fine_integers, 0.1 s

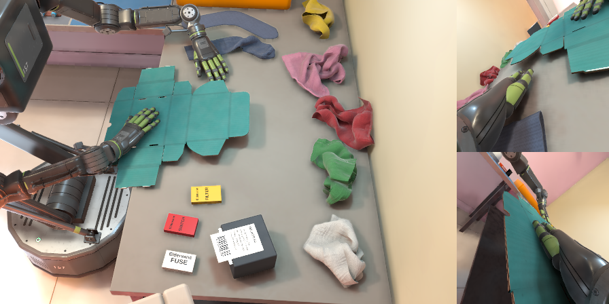R 367 -29 702, 37 38 -85, 28 82 49, 30, tips 55 104 74, 27 145 95, 5 155 100, -17 145 97, -40 121 87. L 549 268 719, 14 -25 -96, -47 84 -29, 30, tips 56 -104 74, 27 -143 97, 4 -154 101, -17 -144 98, -40 -123 85. Base. Camera 698 -933 1853, -3 61 -79, 100 6 0
36725,-2885,70184,5374,27030,6620,3039,5533,10434,7392,2687,14479,9527,460,15467,10037,-1747,14549,9675,-3957,12142,8725,54860,26839,71863,-7641,29375,-4346,2992,5585,-10354,7440,2685,-14308,9688,445,-15383,10134,-1722,-14446,9786,-3992,-12268,8498,0,0,0

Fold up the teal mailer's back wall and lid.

37608,-3005,69609,4889,25867,6559,2906,5554,10393,7458,2687,14279,9827,360,15267,10337,-1756,14473,9765,-4045,12343,8425,54847,26864,71802,-7675,29392,-4288,2905,5569,-10392,7388,2668,-14238,9732,412,-15266,10233,-1796,-14506,9739,-4005,-12280,8458,14,-9,-1
